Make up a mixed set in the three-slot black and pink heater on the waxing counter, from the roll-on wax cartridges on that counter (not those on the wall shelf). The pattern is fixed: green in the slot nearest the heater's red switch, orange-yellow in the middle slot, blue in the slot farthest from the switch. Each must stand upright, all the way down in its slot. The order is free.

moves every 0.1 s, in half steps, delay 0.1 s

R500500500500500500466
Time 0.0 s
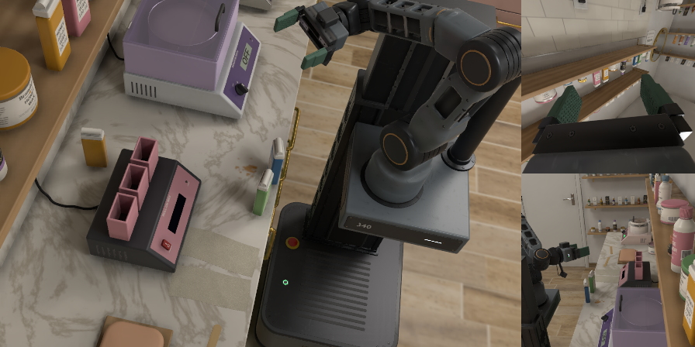C555 R541717479417508445555518419094e625681441

R500500500513498509500
R500500500532496521500
R500500500555496535500
R500500500576494548500
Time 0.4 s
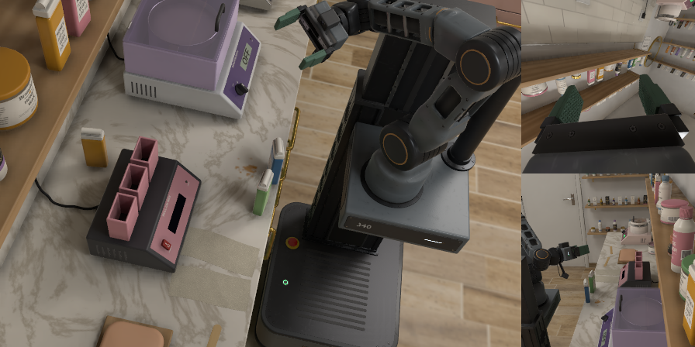C555 R541717479417508445553538425085e625681442

R500500500584492553500
R500500500587492556500
R500500500589492557500
R500500500589492557500
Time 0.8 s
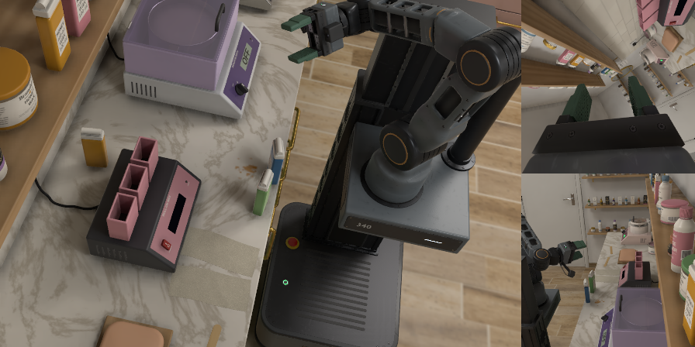C555 R541717479417508445522595480060e625681441

R500500500581492550500
R499500499573492545500
R483506495558496532500
R457516490540502512500
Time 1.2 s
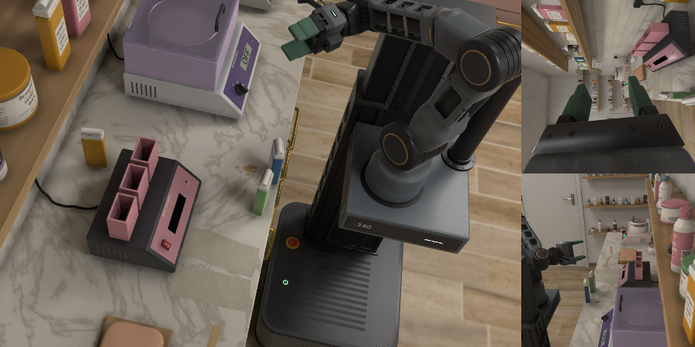C555 R541717479417509445491595529060e625681442

R437524486533506500500
R427530485531506496500
R422532485534506496500
R420532484535506494500
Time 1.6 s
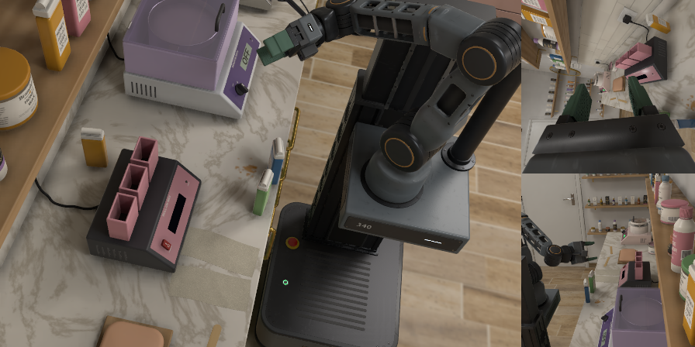C555 R526722475415521452490584554060e626680446

R420532484535504494500
R420534484534504493500
R417534484535502491500
R417534481535500491500
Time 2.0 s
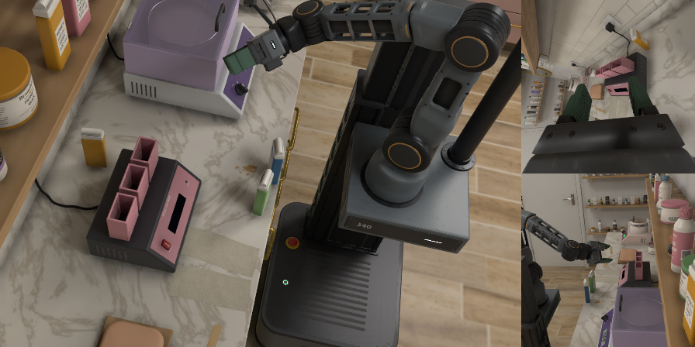C555 R508729472415536462495567574060e620679453

R419534482534500490500
R417534484533500487500
R416534482533498487500
R414534481533496487500
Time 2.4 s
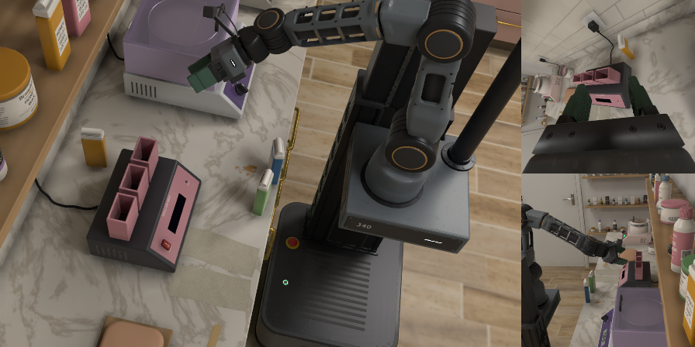C555 R490737467419551472498545589060e607680458

R414536481532494486500
R411538481530494485500
R412546484529494483500
R414554484528492485500
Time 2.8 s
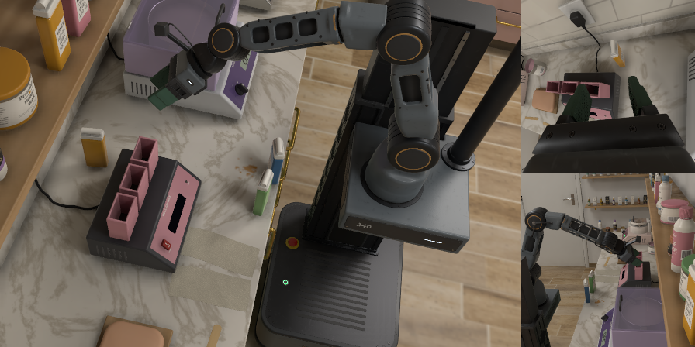C555 R471745463426565483497522597060e589684460

R422564485523492486500
R429572489519492485500
R439574493516494488500
R450574495514496491500
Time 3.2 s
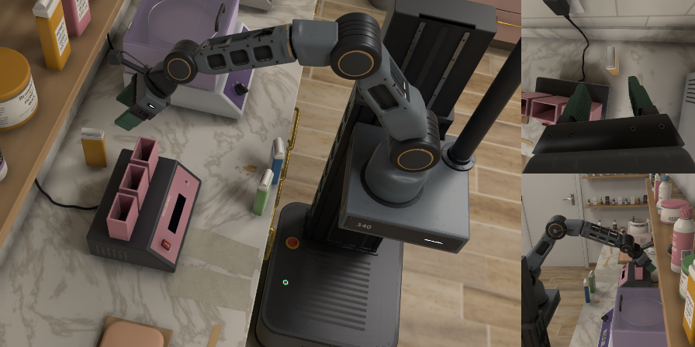C555 R452761460436576491491504600060e564699458

R466560496508496494500
R480542498504498496500
R492522500
R497506500
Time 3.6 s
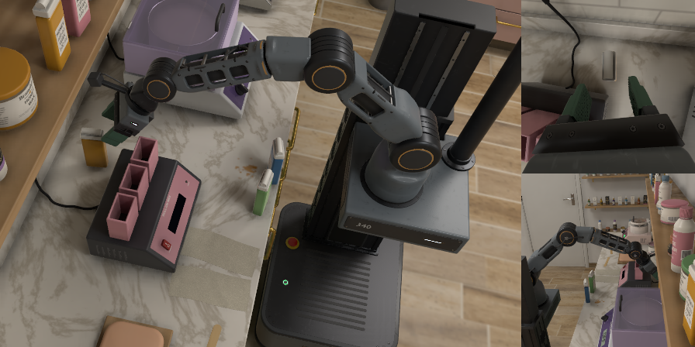C555 R447770459439579493489500599060e558706458

hold
hold
R500500500
R494504500
R486508501500500500492
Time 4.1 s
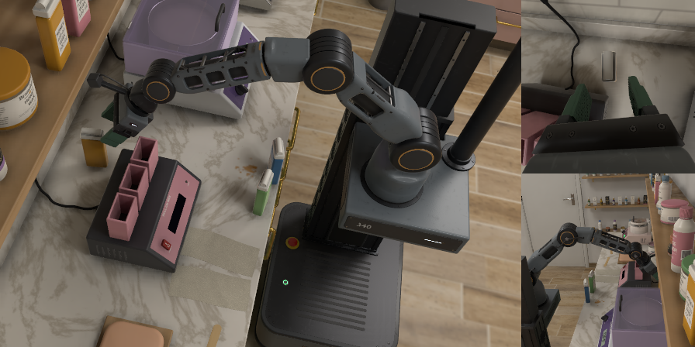C555 R446771459439579493489500599060e557706458

R472516501
R463524502
R460530499
R462530497
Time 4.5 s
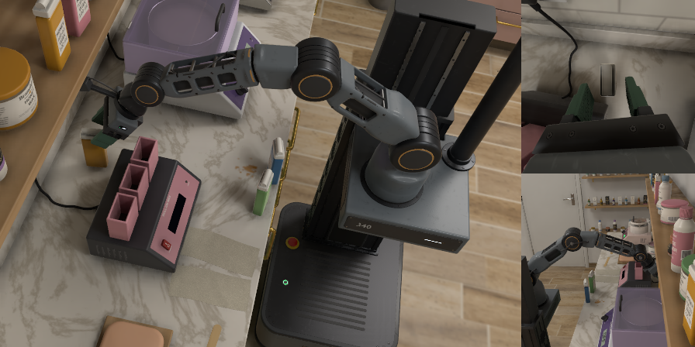C555 R440775459439579493489500599052e552713458

R473524497
R484514499500500500460
R493506499500500500460
R497502500500500500460
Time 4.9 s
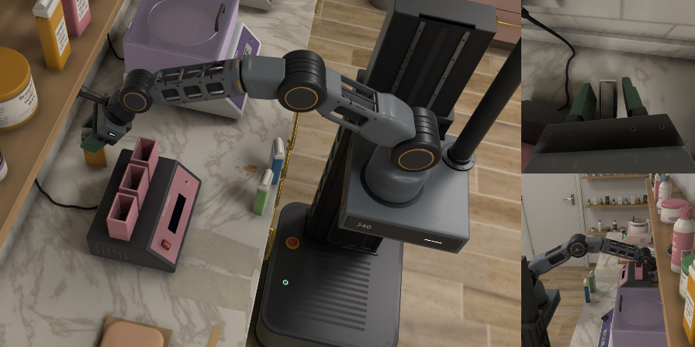C555 R434779459439579493489500599039e547722458

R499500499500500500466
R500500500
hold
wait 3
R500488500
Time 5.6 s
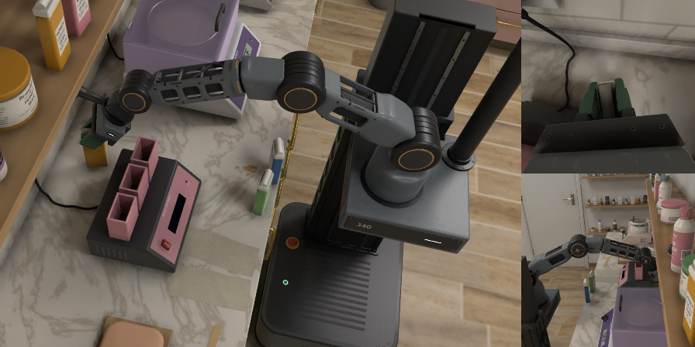C555 R434780459439579493489500599024e547722458

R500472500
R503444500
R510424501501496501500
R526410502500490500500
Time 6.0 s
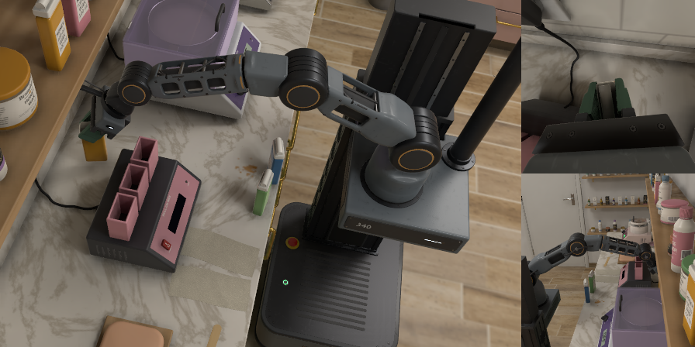C555 R435769459439579493488500599024e549718458

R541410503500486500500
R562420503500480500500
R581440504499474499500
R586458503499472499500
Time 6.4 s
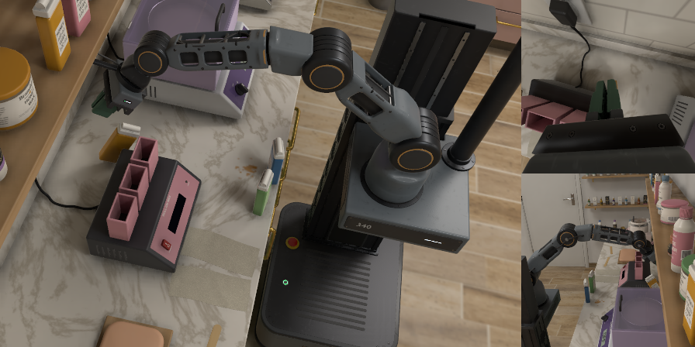C555 R448752459441579484474500596000e561702460

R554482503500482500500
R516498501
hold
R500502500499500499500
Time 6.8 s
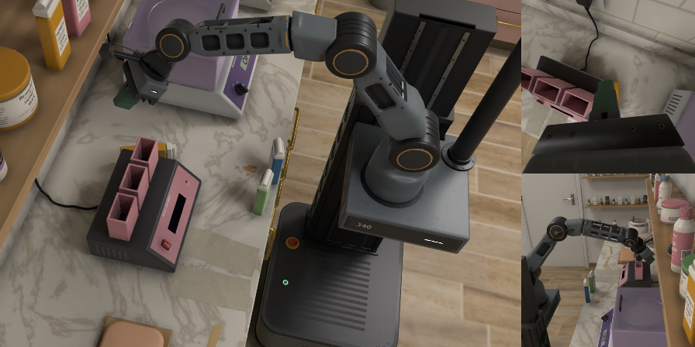C555 R455750460442579479466499594000e567697461

hold
hold
R509508502500500500540
R523518508500500500540
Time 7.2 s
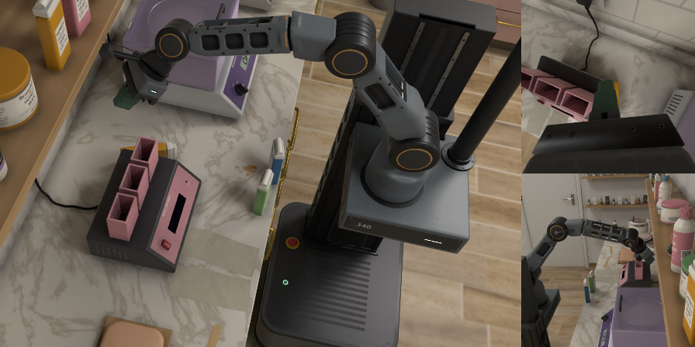C555 R456750460442579479466500594000e567697461

R542532514501502499540
R559548519500502497540
R570560521500502497540
R575566525501502496540
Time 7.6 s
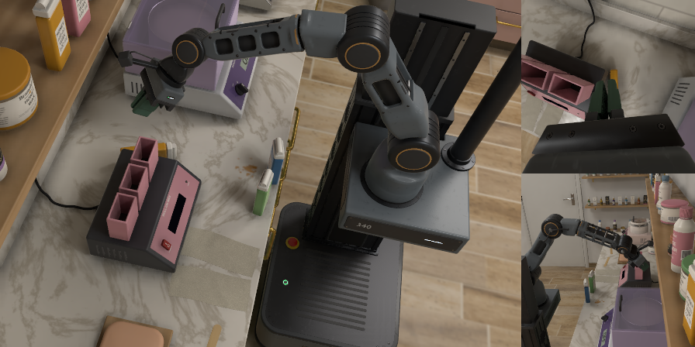C555 R466759463443579480467500594009e572693461

R573572524501502496540
R566576520501502496537
R546582515
R522578509503502497500
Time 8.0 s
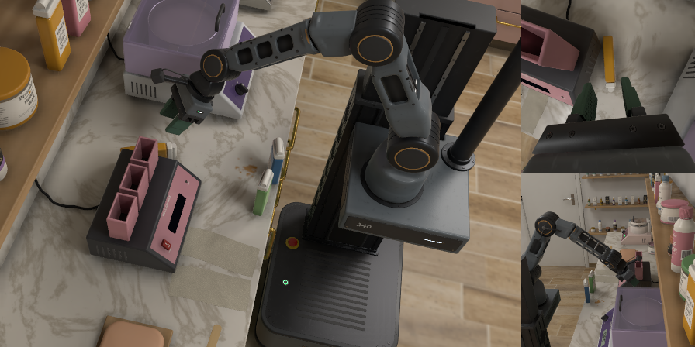C555 R481775469444581481469500595045e578690463

R503558503
R493532496
R494514497
hold
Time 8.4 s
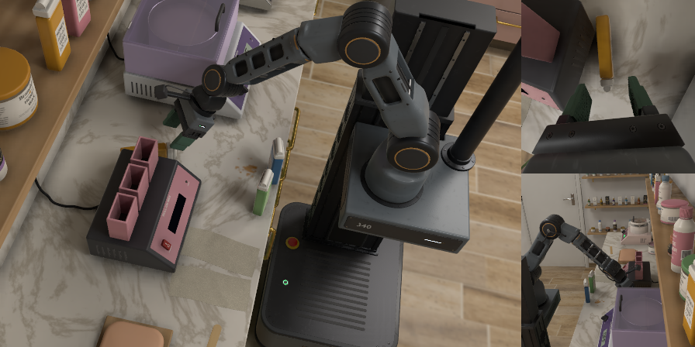C555 R481786469445582483469500595060e573693464

hold
hold
R497506497500502500500
R493514496500504500500
R488526492500508500500
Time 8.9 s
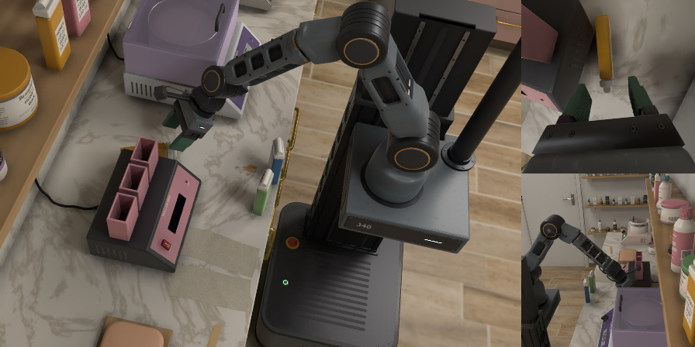C555 R481787469445582483470500595060e572694464

R484536491500510500500
R484540491500508500500
R484536494
R486530495500502500500
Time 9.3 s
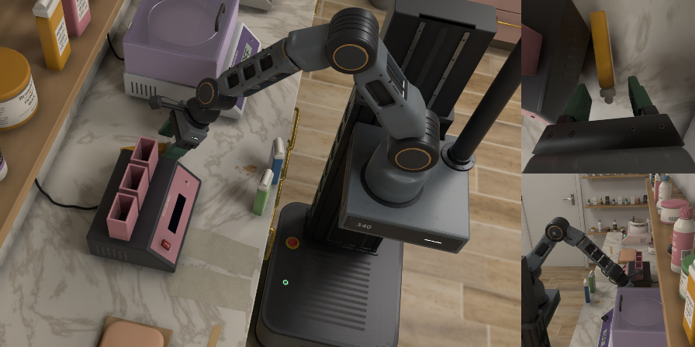C555 R477795467444582486476500597060e565699463

R489526498
R491520498
R493512499500500500460
R496508499500500500460
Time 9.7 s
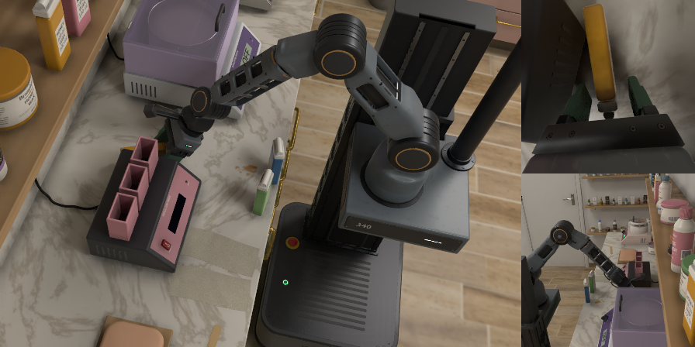C555 R475801466444582487477500597060e562702463

R499504499500500500460
R500500500500500500460
R500500500500500500460
R500500500500500500460
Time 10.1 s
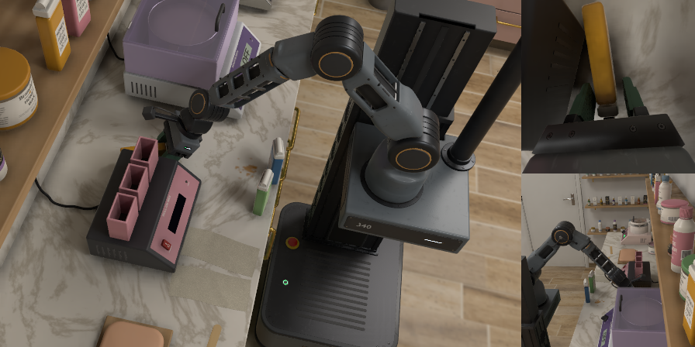C555 R474801466444582487477500597036e562702463

hold
hold
hold
R504488504501500499500
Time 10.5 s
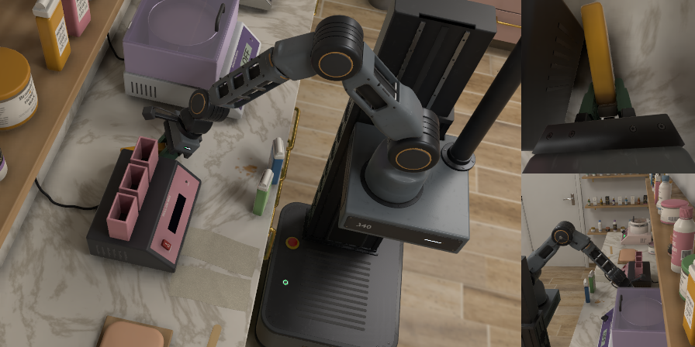C555 R474801466444582487477500597024e561702463

R510472507501500496500
R522446512501502493500
R530426517502506489500
R538424521503514481500
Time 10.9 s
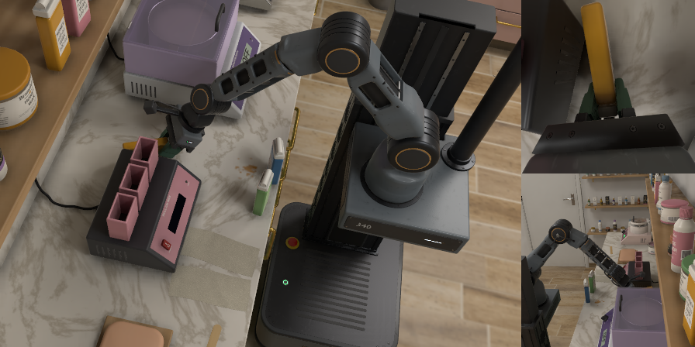C555 R477795468447584488477500597024e566698463

R538434524503522476500
R535450524503528476500
R529466521502530477500
R528480517501532479500
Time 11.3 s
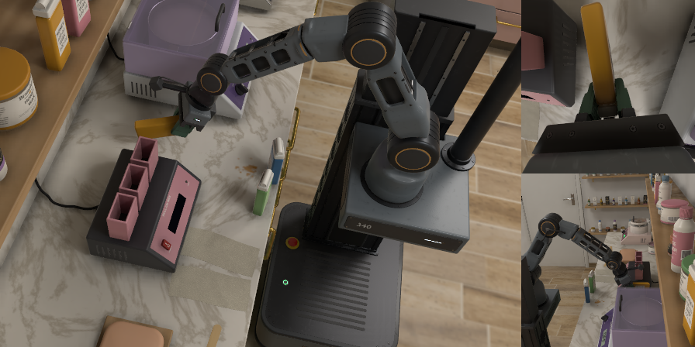C555 R485781473460591497492500600024e575691462

R525486515499532480500
R523490513499532480500
R522494512496532480500
R520494510495532482500
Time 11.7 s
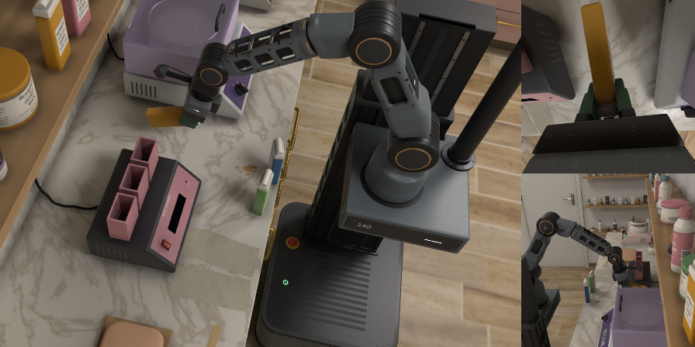C555 R491777476475597504517500599024e576691462

R520490508495532482500
R520488505494532480500
R517488502492532482500
R514486497489530482500
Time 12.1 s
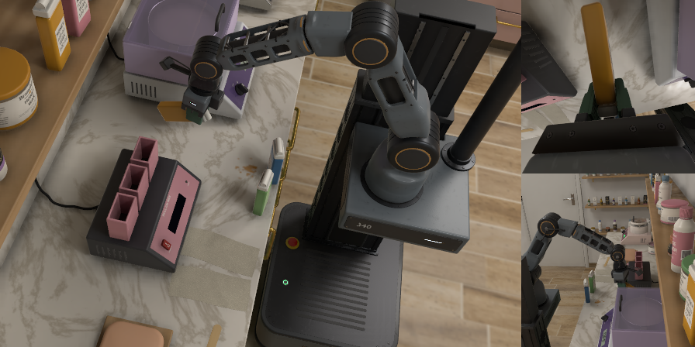C555 R495776478491599504541500591024e575691462

R511482491489530482500
R509478487489530482500
R506474481487530482500
R500472476485530484500
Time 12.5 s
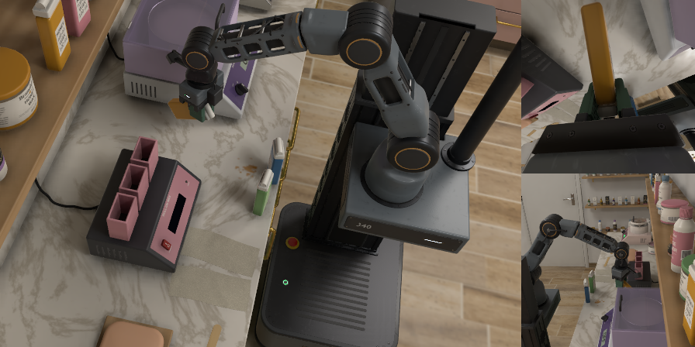C555 R498772477505600497562500579024e573693463

R497468470484530485500
R494462462482530487500
R490456455481530485500
R484452447480528487500
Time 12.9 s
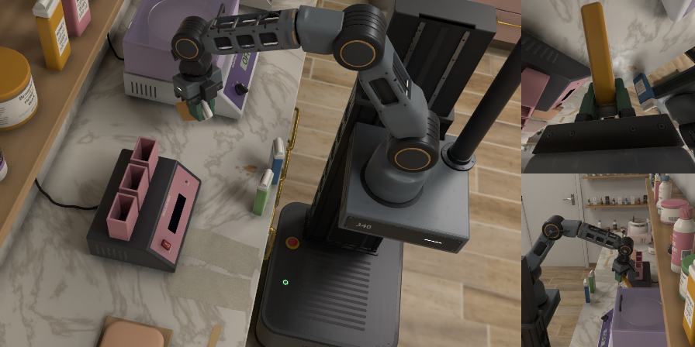C555 R498763469515597480580500560024e569695463

R481450441478526488500
R478448439478528488500
R476446437478528488500
R476446437477528490500
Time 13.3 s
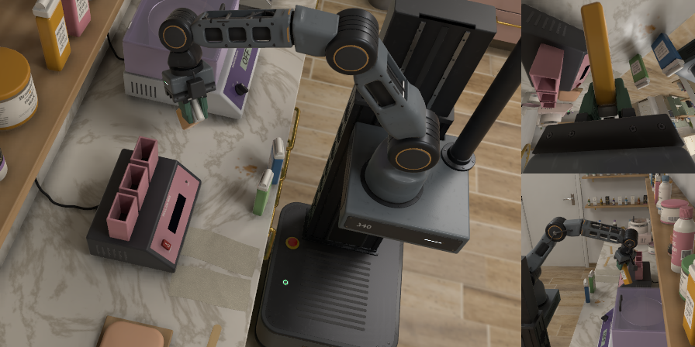C555 R494753457518591463590500544024e567697462

R478448439476528494500
R473450440476528497500
R471452440477528495500
R463458439476528497500
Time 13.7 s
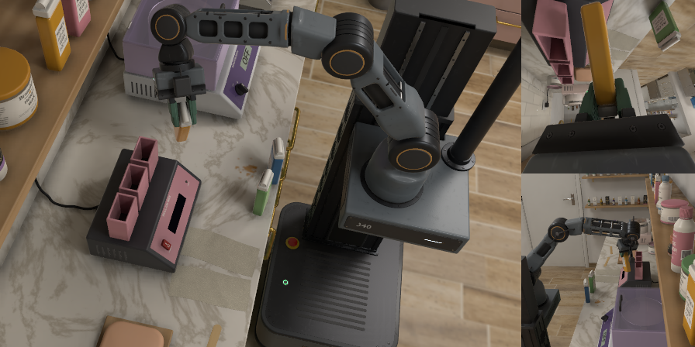C555 R488740441513580442598500521024e565699460

R458464442474530498500
R450476445476530500500
R441486449477530501500
R433500455479530502500
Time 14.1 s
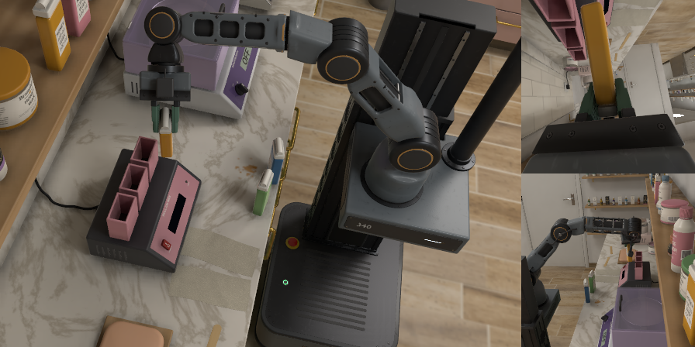C555 R478733429500568427600500499024e562702459

R433510463482526502500
R448514477487520502500
R465512487492514503500
R483506495
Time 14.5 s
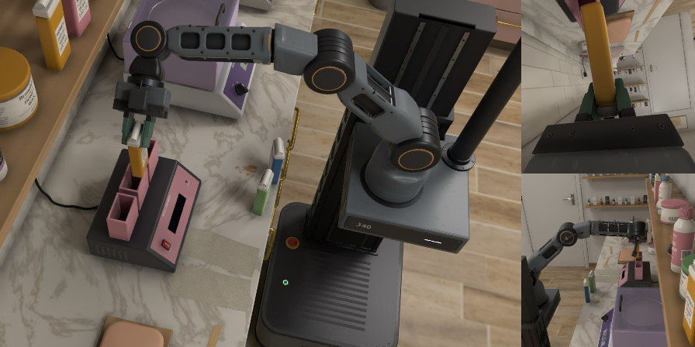C555 R466735421486558420598499483024e557707457

hold
hold
hold
R499506499499500501500
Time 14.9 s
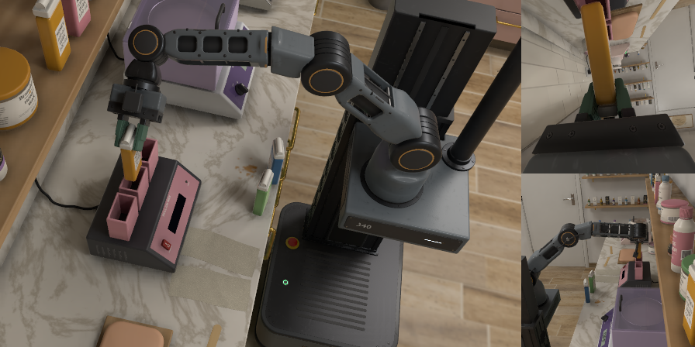C555 R465735421484557420598500481024e556707457

R497514497496500502500
R499518499
R500518500
R501516501
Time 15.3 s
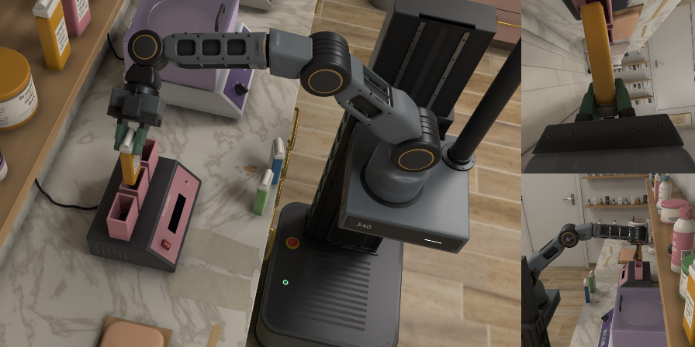C555 R464739420484556419598500481024e556708457

R500512500
R500506500
hold
hold
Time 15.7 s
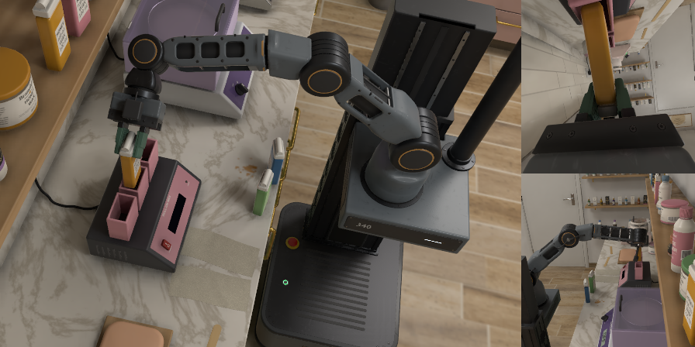C555 R464741420484556419598500481024e556708457

hold
R500510500
R503524500
R503542500
R501556499
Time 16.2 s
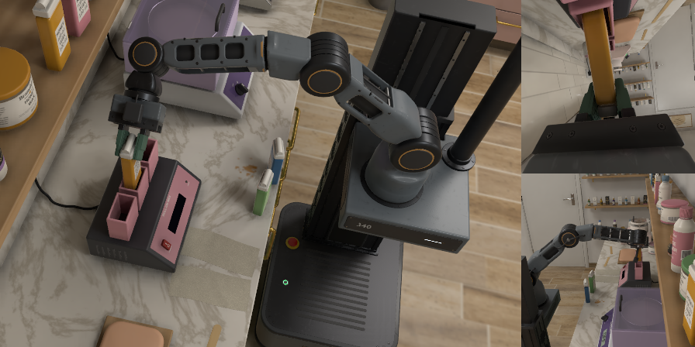C555 R464744420484556419598500481024e556708457

R500560500
R501552501
R501536501
R500522500
